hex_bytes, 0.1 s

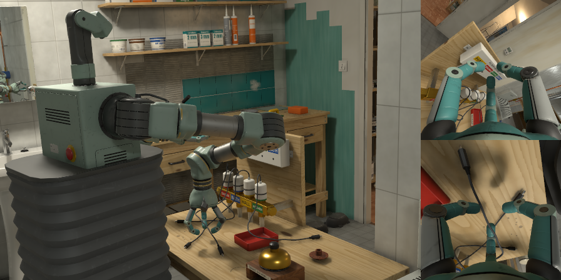R -51 616 1496, 0 100 0, -89 0 45, 44, tips 0 -29 134, 26 15 135, -26 15 135. L -30 340 1817, 99 0 14, 0 -100 0, 25, tips 0 21 147, 18 -11 146, -18 -10 147. Base. Camera 662, -1 20 98, 100 6 0

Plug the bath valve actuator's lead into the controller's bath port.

84E7B37927FE7FF646BF180082C7F17E77F27F481D7F27F3800800800800800800D1D800800800800800800800800800800800800
